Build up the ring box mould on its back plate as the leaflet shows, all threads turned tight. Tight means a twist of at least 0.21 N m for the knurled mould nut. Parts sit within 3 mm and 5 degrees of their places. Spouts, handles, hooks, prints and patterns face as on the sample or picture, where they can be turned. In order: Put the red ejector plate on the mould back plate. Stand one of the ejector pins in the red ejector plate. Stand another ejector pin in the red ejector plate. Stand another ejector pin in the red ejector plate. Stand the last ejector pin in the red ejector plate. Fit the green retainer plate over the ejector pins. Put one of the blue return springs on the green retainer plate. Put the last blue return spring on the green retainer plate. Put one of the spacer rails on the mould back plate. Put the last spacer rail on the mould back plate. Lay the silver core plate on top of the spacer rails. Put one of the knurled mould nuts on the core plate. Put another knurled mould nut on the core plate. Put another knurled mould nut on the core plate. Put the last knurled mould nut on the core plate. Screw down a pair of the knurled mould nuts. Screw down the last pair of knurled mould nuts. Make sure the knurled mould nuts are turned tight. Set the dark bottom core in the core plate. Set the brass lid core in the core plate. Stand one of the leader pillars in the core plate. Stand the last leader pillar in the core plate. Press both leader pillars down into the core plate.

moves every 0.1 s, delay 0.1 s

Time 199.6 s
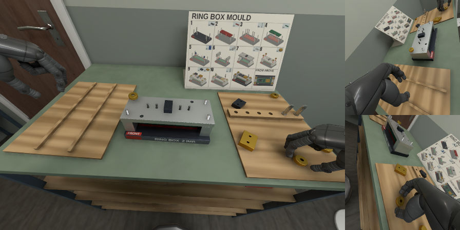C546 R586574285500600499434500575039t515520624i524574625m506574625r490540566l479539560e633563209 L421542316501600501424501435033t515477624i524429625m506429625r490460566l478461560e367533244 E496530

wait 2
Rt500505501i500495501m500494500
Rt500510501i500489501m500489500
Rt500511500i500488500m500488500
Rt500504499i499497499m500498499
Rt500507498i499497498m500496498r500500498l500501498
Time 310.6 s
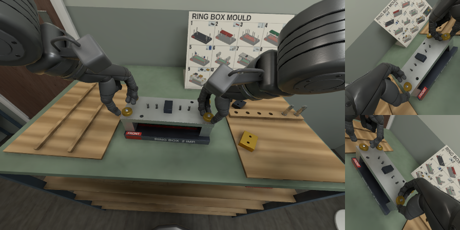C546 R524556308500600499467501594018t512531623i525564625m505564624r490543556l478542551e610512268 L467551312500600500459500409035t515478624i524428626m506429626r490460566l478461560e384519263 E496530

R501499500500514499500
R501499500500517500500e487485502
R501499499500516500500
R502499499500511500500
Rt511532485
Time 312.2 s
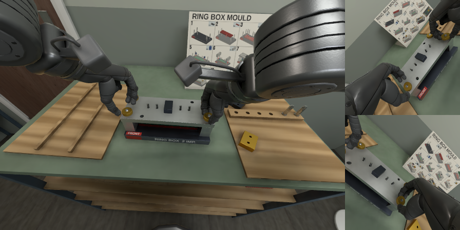C546 R523556308500600500497500600018t512531623i524563625m506565624r490543556l478542551e603504270 L467551312500600500459500409035t515478624i524428626m506429626r490460566l478461560e384519263 E496530

hold
hold
R500499499500500500500t515533485
hold
hold
hold
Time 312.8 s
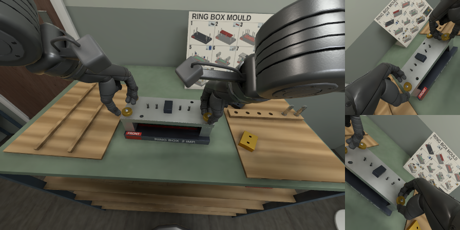C546 R523556308500600500496500600019t514530623i524564625m506565624r490543556l478542551e603505270 L467551312500600500459500409035t515478624i524428626m506429626r490460566l478461560e384519263 E496530

Rt510524491i498488496m499489496 L500494499
Rt503507498i499496499m500497499 L501490499
Rt500499500i500501500m500501500 L501491498
Rt500499500i500502500
Rt501498500i500502500m500501500
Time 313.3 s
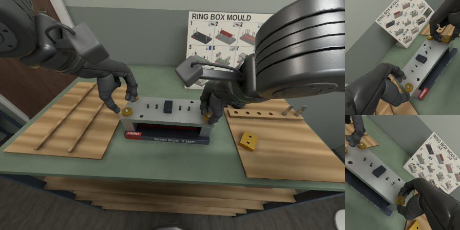C546 R523556308500600500496500600023t512528624i524565625m506567625r490543556l478542551e603505270 L467548311500600500459500409035t515478624i524428626m506429626r490460566l478461560e384518263 E496530

Rt501498500i500502500m500502500
Rt502493500i499505500m500506500r500499502l500499501
Rt502494500i499506500r500497503
Rt501496500i500504500m500503500r500498506l501498505
R501497499500501500500t501499501i500501501m500500501r500500504l501499504
R502486499500502500500r500500503
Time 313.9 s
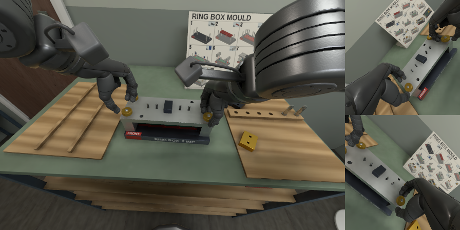C546 R523556308500600500497500600035t515522624i524572625m506572625r490541560l478540554e603504270 L467548311500600500459500409035t515478624i524428626m506429626r490460566l478461560e384518263 E496530

R505475501r500500502l500500502
R512474508500497500500r500500502
R521484516500492500500r500500502l500500502
R530499524500486500500r500500502l500500502 L501499500
R536512529500481500500r500500502e532535488
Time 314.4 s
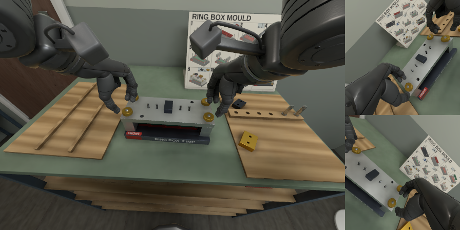C546 R529547312500600500491500600035t515522625i523571626m506572626r490541564l478540558e610509267 L467548312500600500459500409035t515478624i524428626m506429626r490460566l478461560e384518263 E496530

R540521532500479500500e532537485
R542523533500479500500r500499501l501500501
R542523533501479500500
R542524534501479500500
R541523534501479500500
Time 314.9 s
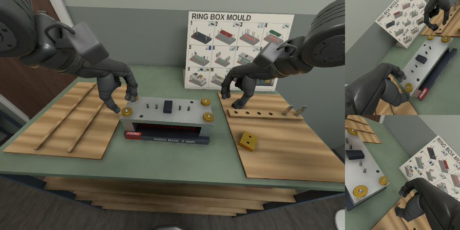C546 R551559330500600499454501589035t515522625i523571626m506572626r490540566l479539559e622526260 L467548312500600500459500409035t515478624i524428626m506429626r490460566l478461560e384518263 E496530

R539522532501480500500
R532518527501483500500
R524513520501488500500
R513506510501493499500
hold
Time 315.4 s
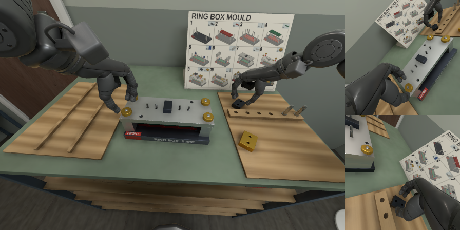C546 R566568342500600499434500575035t515522625i523571626m506572626r490540566l479539559e623533261 L467548312500600500459500409035t515478624i524428626m506429626r490460566l478461560e384518263 E496530

hold
R499499499500500500500
hold
R499499499
hold
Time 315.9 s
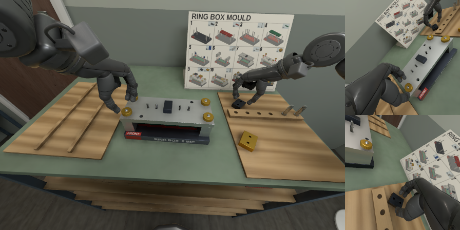C546 R566568343500600500433500574035t515522625i523571626m506572626r490540566l479539559e623533261 L467548312500600500459500409035t515478624i524428626m506429626r490460566l478461560e384518263 E496530

hold
R498497499 L498499499
R497497499
hold
hold
L499499499
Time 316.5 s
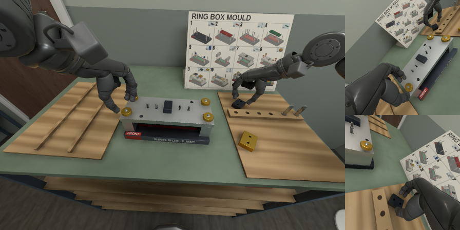C546 R565568343500600500433500574035t515522625i523571626m506572626r490540566l479539559e623533261 L467548312500600500459500409035t515478624i524428626m506429626r490460566l478461560e384518263 E496530

hold
Rt500497500i500504500m500503500
Rt500493500i500507500m500507500
Rt500494500
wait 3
R499502499
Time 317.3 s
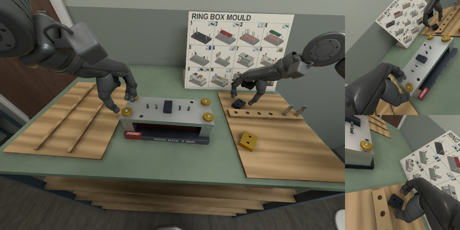C546 R565568343500600500433500574048t515516625i523578626m506579626r490540566l479539559e623533261 L467548312500600500459500409035t515478624i524428626m506429626r490460566l478461560e384518263 E496530

R498509498500501500500e501499500
R498514497
R499513498
R499509499
R499504499
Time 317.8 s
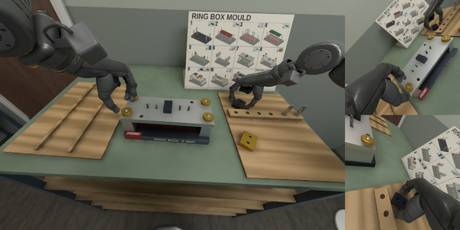C546 R565573342500600500434500575048t515516625i523578626m506579626r490540566l479539559e624534260 L467548312500600500459500409035t515478624i524428626m506429626r490460566l478461560e384518263 E496530

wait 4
Rt501499500
R500499499
hold
hold
hold
Rt500504500i500494500m500495500
Rt500510500i500489500m500489500
Rt500512500i500486500m500487500
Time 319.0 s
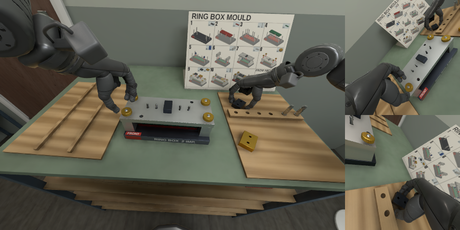C546 R565574342500600499434500575039t515519625i523573626m506574626r490540566l479539559e624534260 L467548312500600500459500409035t515478624i524428626m506429626r490460566l478461560e384518263 E496530

Rt500511500i500493500m500492500
Rt500501499i500498499m500499499
Rt501507498i499497498m500498498r500500498l500500499
Rt501512496i499494497m500495497r500500497l500500497
Rt501514497i499493498
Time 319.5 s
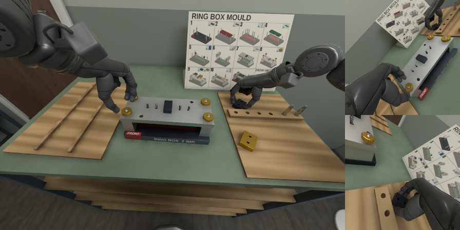C546 R565574342500600499434501575030t515524624i523569625m506569625r490540564l479540558e624534260 L467548312500600500459500409035t515478624i524428626m506429626r490460566l478461560e384518263 E496530

Rt501514497i499491498m500493498r500500497
Rr500500497l501501498
Rl501501498
Rr500500497l500501498
hold
Rr500501497l500500498
Lt509495501i500492500m500497501
